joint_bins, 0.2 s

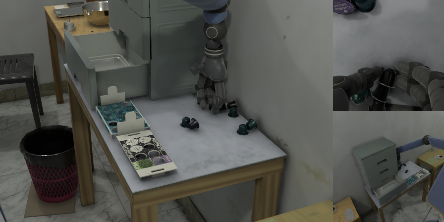R joints 81 21 -109 62 -66 3 42, 923 -173 8, 0 0 -100, -2 100 0, 24, tips 0 -24 176, 15 22 178, -15 23 178. Torso joints 789. Base. Camera 224 -1342 695, 37 81 -46, 91 -42 0

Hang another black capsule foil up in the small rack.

128 128 128 128 128 128 128 34 128 130 127 128 128 128 128 128 128 128 128 128 128
